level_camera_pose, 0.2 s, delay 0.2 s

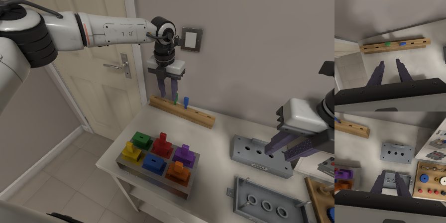R 286 314 181, 8 98 18, 92 0 -39, 34. L 7 354 475, 8 99 14, 88 -1 -47, 42. Base. Camera 502, 0 69 73, 100 0 0
R572579295508598518592500461034 L502588369508599514588499453042 B500500500

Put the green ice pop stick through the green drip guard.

L510591385509598515588500452042
